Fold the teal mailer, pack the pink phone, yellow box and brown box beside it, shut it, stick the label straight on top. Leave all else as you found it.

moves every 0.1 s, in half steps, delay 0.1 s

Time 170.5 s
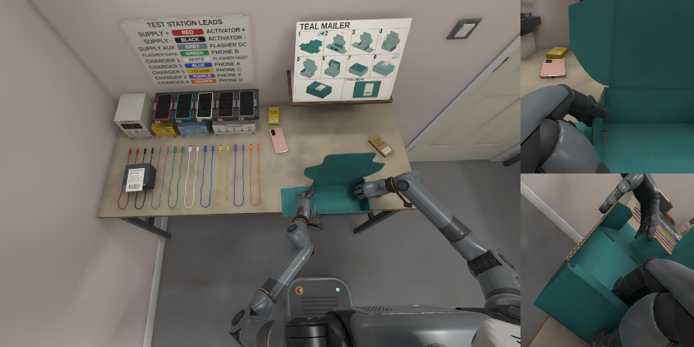C567 R613772338496600507400496498011t517535623i525563623m506563622r486565620e675706260 L558765328562574525526511404096t519507624i529393623m506388624r482397621e488718218

R496516499500500469500t507538479i499485495m500493498r500497500
R493514499500500472500t506533482i499485495m500492498
hold
R497514497499500493500r500497500
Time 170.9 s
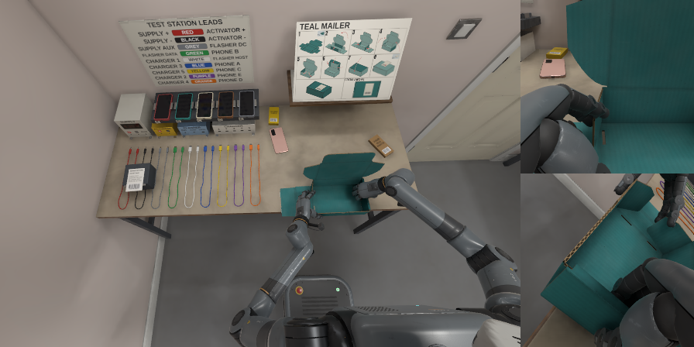C567 R613773338518598508402518498004t517540621i525560622m506561622r486562620e673704264 L558765328562574525526511404096t519507624i529393623m506388624r482397621e488718218

hold
hold
R501512499497498506500t507534480m500492497r500497499 L496494501m500502501
R501510499499498513500 L492488503i500499500m500501500
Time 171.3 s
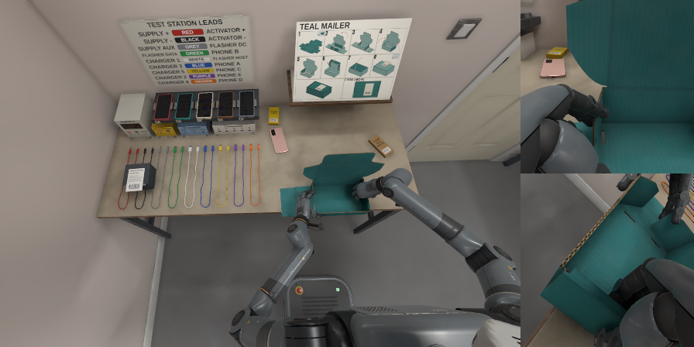C567 R613773338520598508402521499004t516539622i525559622m506560622r486561620e673704264 L558765328562574525526511404096t519507624i529393623m506388624r482397621e488718218

R501508499497500514500 L489484503t500501500m500499500
R501506499499500513500 L490480502t500502500i500499499m500497499r500498500
R501504499500500511500 L490474502501502504500t500502499i500498498m500496498r500497500
R501502499499500510500 L490470504502504510500t500505498i501493496m500496497r500495499
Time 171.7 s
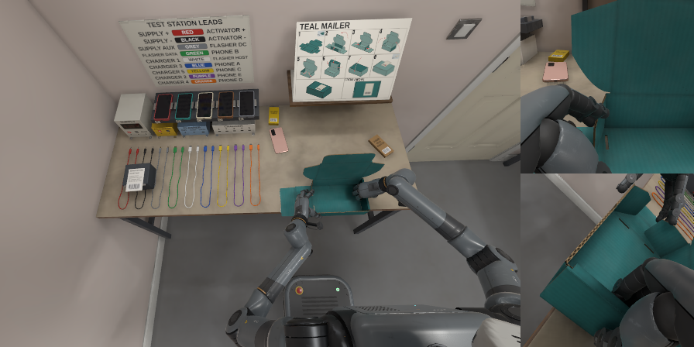C567 R613773338511599508401511498003t517540621i525560623m506560622r486561620e674704263 L556762328562574525526510404096t519508624i529393623m506388624r482396621e485717218

R503502500497500509500 L492464506503504514500t499510495i501490494m500495495r499492497
R503502500499500507500 L494462506504506516500t498509496i501492495m500499498
L497476503503504511500i500496497m500502500
Rt506532482m500490496r500496499 Li500499499
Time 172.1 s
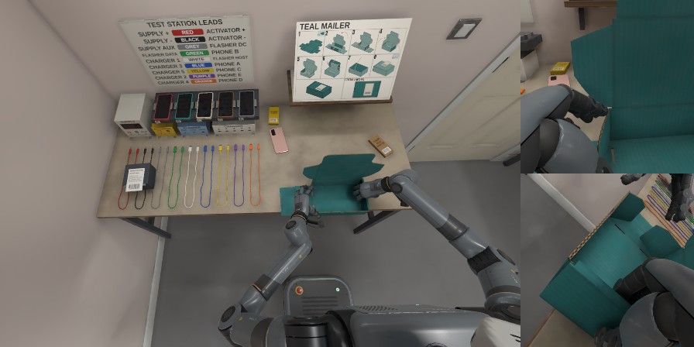C567 R613773338504600507400504498003t517541621i525560623m506561623r486561620e675705262 L554754329556579525522515404096t518517619i530389621m506383620r482388619e480713221

Li500499499
L500500500i500498498m500501501
Li500496498
Ri499485494m500490495r500495498
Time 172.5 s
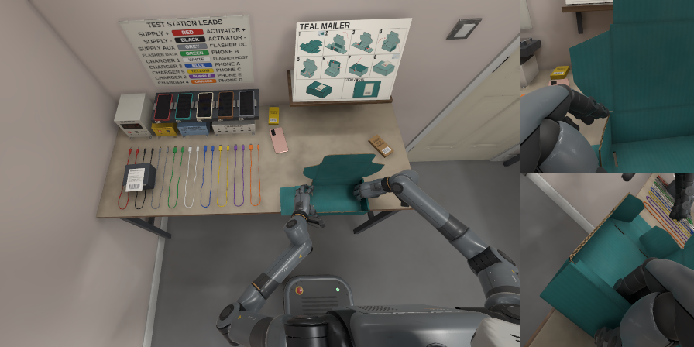C567 R613773338504600507400504498003t517541621i525560623m506561623r486561620e675705262 L554753329555580525521516404096t517519619i529392623m506386621r481387618e479712221

hold
L501500501
hold
hold
hold
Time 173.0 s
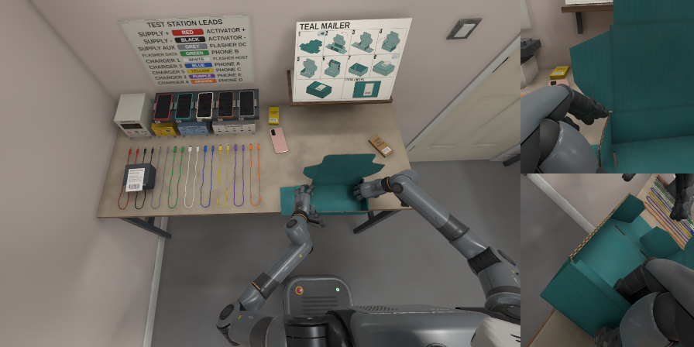C567 R613773338504600507400504498003t517541621i525560623m506561622r486561620e675705261 L554753329555580525521516403096t517519619i529392623m506386622r481387618e479712222

L514486503496508513500t500494503i499507502m500507503r501507503
L527474507492516526500t500489505i499513502m500512503r501512503e474466575
L534476511489518531500t500488504i499513501m500513502r501513502e480464589
L534486511490518533500t500489503i499510500m500510501r501510501e495474585
